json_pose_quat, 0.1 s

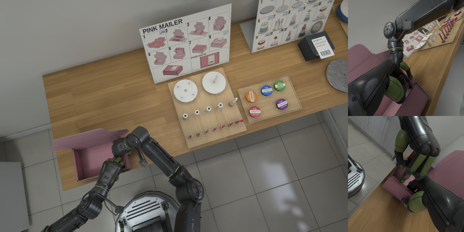R 516 -134 36, 1 1 -100, 1 100 1, 5, tips 14 39 123, 21 60 125, 4 58 124, -12 58 120, -27 60 109. L 468 -118 86, 33 -30 -90, -67 60 -44, 0, tips 21 -44 81, 17 -49 125, 6 -44 74, -10 -40 66, -22 -39 60. Base. Camera 381 -335 1050, 21 -8 -97, -35 -94 0
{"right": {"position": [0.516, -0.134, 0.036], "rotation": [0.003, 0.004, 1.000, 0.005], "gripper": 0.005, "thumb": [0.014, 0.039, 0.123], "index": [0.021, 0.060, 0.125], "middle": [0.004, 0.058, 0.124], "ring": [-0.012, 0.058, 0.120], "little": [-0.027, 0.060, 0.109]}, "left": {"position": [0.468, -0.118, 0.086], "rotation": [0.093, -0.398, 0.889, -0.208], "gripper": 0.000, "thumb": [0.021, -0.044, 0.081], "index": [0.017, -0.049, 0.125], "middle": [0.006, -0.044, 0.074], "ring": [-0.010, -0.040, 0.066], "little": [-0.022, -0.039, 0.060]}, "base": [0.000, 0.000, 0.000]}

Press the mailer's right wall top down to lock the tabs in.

{"right": {"position": [0.516, -0.133, 0.031], "rotation": [0.002, 0.002, 1.000, 0.005], "gripper": 0.000, "thumb": [0.012, 0.044, 0.121], "index": [0.021, 0.056, 0.124], "middle": [0.004, 0.055, 0.123], "ring": [-0.013, 0.059, 0.120], "little": [-0.027, 0.059, 0.109]}, "left": {"position": [0.469, -0.115, 0.068], "rotation": [0.088, -0.402, 0.891, -0.192], "thumb": [0.021, -0.044, 0.080], "index": [0.017, -0.047, 0.124], "ring": [-0.009, -0.040, 0.066]}}
